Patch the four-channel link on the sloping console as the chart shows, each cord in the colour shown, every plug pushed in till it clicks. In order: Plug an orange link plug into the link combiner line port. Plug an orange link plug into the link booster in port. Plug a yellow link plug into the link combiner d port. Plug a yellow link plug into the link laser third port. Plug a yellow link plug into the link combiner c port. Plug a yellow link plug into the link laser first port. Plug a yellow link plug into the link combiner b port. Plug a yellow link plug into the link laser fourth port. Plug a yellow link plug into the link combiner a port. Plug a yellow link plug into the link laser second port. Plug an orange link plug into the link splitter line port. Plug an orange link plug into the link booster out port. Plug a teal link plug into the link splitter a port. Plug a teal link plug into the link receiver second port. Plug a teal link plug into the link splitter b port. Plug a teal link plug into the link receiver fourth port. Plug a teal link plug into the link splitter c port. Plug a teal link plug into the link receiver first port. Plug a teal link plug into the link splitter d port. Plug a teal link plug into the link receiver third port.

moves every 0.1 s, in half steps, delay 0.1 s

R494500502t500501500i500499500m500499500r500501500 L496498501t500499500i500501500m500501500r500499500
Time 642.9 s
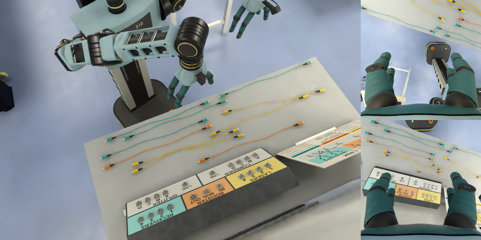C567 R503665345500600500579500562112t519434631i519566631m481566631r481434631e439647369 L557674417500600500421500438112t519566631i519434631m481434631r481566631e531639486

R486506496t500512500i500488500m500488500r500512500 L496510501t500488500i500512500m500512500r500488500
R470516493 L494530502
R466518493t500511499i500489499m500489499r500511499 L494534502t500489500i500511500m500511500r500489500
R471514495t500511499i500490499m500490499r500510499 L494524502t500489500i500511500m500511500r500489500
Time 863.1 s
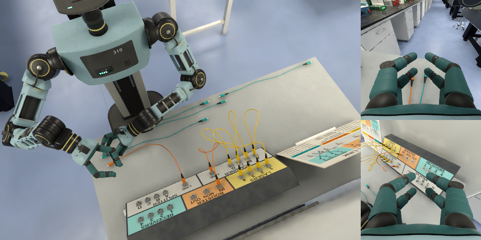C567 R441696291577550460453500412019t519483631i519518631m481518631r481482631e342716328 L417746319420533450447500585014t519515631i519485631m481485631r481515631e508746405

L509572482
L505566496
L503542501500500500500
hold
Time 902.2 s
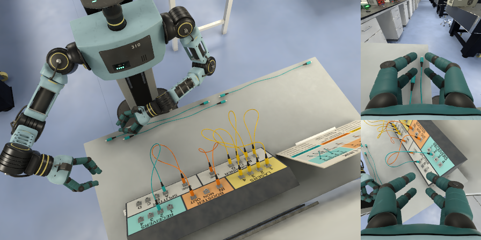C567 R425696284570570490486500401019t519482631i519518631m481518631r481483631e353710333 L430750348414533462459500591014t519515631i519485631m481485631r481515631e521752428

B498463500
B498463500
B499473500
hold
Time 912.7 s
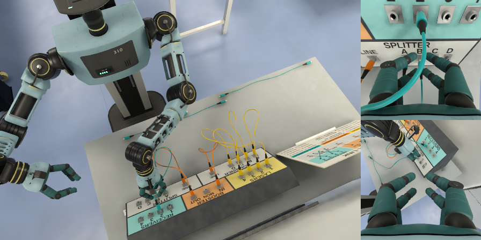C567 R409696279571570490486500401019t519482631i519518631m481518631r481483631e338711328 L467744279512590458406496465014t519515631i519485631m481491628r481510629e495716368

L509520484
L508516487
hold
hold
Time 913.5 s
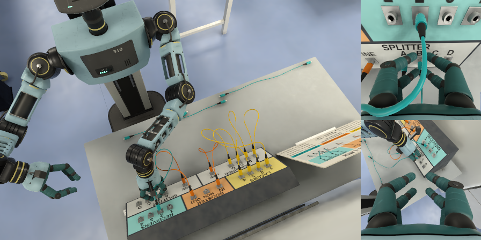C567 R409696279571570490486500401019t519482631i519518631m481518631r481483631e338711328 L468745278512590458406496466014t519515631i519485631m481491628r481509629e494715367

hold
hold
hold
hold
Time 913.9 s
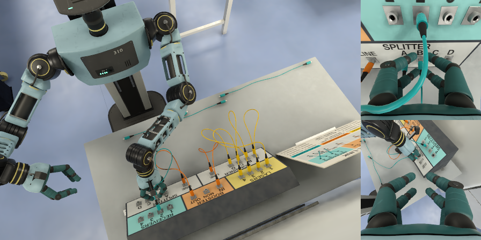C567 R410696279570570490486500401019t519482631i519518631m481518631r481483631e338711328 L468745278512590458406496465014t519515631i519485631m481491629r481510629e494716368

hold
Rt500502499i500496499m500496499r500503499 Lm500504499r500495498
Rt500509497i500486495m500486495r500513495 L501500502m500499500r500499500
Rt500503499i500494498m500495498r500505498 Lt500502500i500498500m500498500r500502500
Rt500509497i500485494m500486495r500514495 Lt500503500i500497500m500497500r500503500
Rt500500501i500499501m500500501r500500501 Li500497500
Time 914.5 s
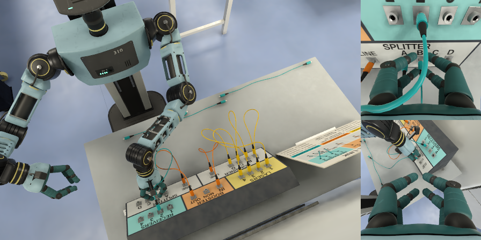C567 R410696279570570490486500401006t519488629i519510629m481510628r481490628e338711328 L468745278512590457406497465014t519515631i519485631m481490629r481511630e495716368

Rt500505498i500492497m500492497r500508497
Rt500495503i500510504m500508504r500492504 L499486509
Rt500495502m500508503 L495464521
L469438528m500499500r500502500
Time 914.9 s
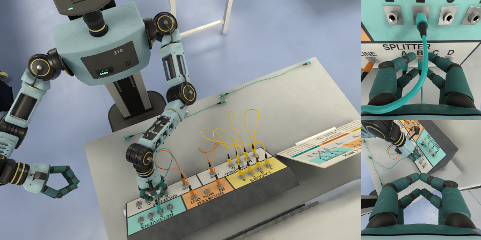C567 R410696279570570490486500401000t519490629i519506628m481507628r481493628e337711328 L468745278512590457406497465020t519518631i519482631m481488629r481513630e495716368

Rr500496501 L428422525m500497501r500503501e468464480
L394410530497506499500m500496502r500503501
L380402539493516498500m500496502r500503501
R508502510500498500500 L393394563486528496500
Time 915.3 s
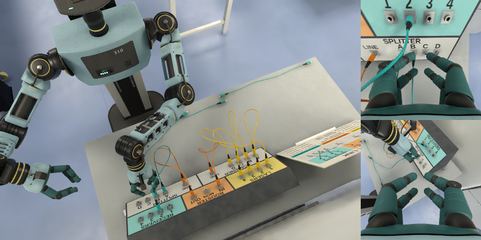C567 R410696279570570490486500401013t519485631i519515631m481514631r481485631e337710328 L459734282512589457406496466020t519518631i519482631m481485630r481515630e491712366

R521508524501496497500 L418384586480542496500
R545518546501490496500 L455376596477554495500m500499500e537492504
R568530569503484490500 L490370594476564498500m500499500e562486508
R588538590502478489500 L538384580478568499500e598480521
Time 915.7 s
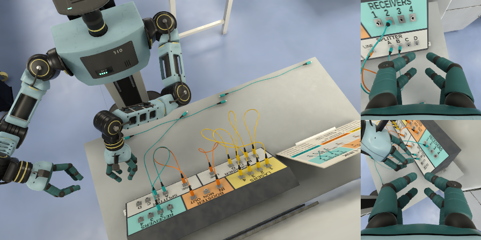C567 R412697281571570492488500401013t519485631i519515631m481515631r481485631e338712328 L443716293504584446401496486020t519518631i519482631m481483631r481517631e491710365

R601546603504476486500 L592412565481568500500e628494545
R608548609505474483500 L639444553484566501500
R611550614505472483500 L666466546486562503500
R612550616505472483500 L675478541486558503500
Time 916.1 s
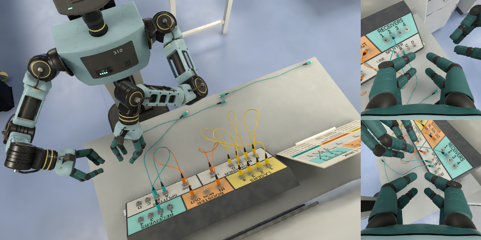C567 R427704296576565502500502400013t519485631i519515631m481515631r481485631e341720330 L453700304483577439403497523020t519518631i519482631m481482631r481517631e509709370

R610550616505472483500 L671482536485554501500
R609552614505472483500 L651486532487548500500
R608554615505472483500 L619488526489538499500
R608556615505470483500 L581492519492526501500
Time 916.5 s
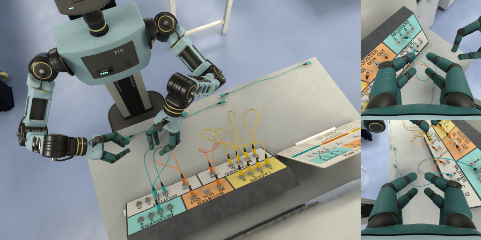C567 R446712315580557515516504401013t519485631i519515631m481515631r481485631e348729333 L480697310463573442415498552020t519518631i519482631m481482631r481517631e525714385

R605558614505472483500 L546496510
R603562615505472483500
R601566613505472483500
R596574613505472483500
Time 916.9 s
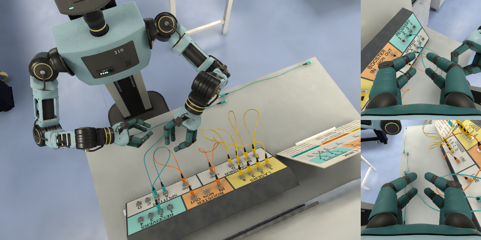C567 R463722333582550530532505405013t519485631i519515631m481515631r481485631e358737337 L490696312456570444421500562020t519518631i519482631m481482631r481517631e529715390

R594580613503472484500
R589586611503472484500
R587592610503472484500
R583596605503474484500
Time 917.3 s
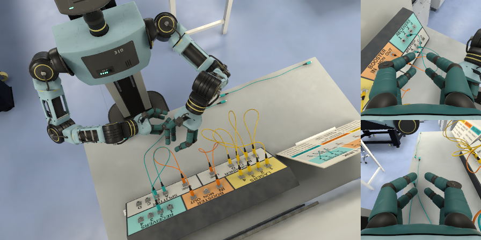C567 R479734351580542544547504412013t519485631i519515631m481515631r481485631e368744344 L490696312456570444421500562020t519518631i519482631m481482631r481517631e529715390

R578600596503476484500
R563596571502482487500
R545584537501488491500
R525560510
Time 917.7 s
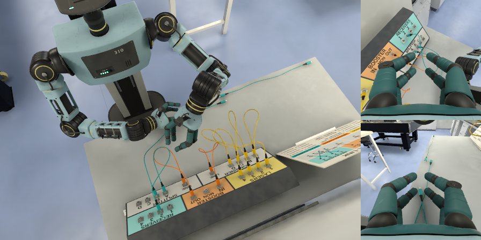C567 R491747366576535555558501418013t519485631i519515631m481515631r481485631e378749353 L490696312456570444421500561020t519518631i519482631m481482631r481517631e529715390

R510536499 L496498501
hold
hold
hold
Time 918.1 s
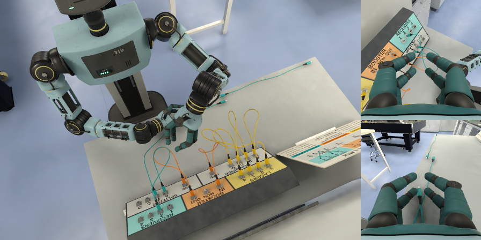C567 R495757368575532558561500421013t519485631i519515631m481515631r481485631e380750355 L490696312456570444421500561020t519518631i519482631m481482631r481517631e529715390

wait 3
R496498499 L496500501
R495498498 L494500500
hold
hold
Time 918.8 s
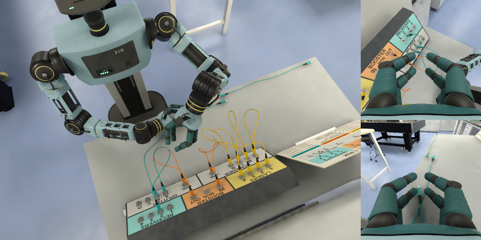C567 R495757368575533558561500421013t519485631i519515631m481515631r481485631e380750355 L490696312456570444421500562020t519518631i519482631m481482631r481517631e529715390

hold
hold
R503510509
R508520516
R506526517
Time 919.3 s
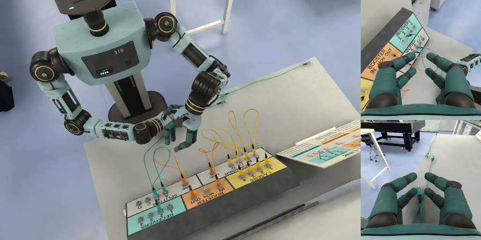C567 R495757368575533558561500421013t519485631i519515631m481515631r481485631e380750355 L490696312456570444421500562020t519518631i519482631m481482631r481517631e529715390

R502526512
R495520510
R489510510
R486504513
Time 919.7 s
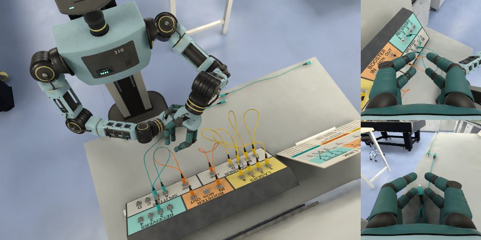C567 R496761370575532558561500421013t519485631i519515631m481515631r481485631e381751357 L490696312456570444421500562020t519518631i519482631m481482631r481517631e529715390

R482500517
R482500517
R484498516
R487496506
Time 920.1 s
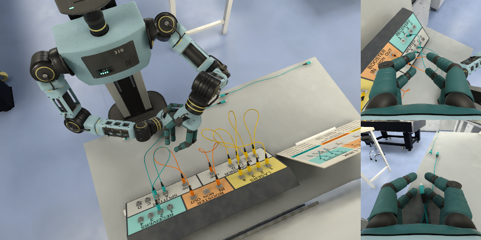C567 R494762372575533557561500421013t519485631i519515631m481515631r481485631e378751358 L490696312456570444421500562020t519518631i519482631m481482631r481517631e529715390

R490492497
R490488489
R487484486
R487486487
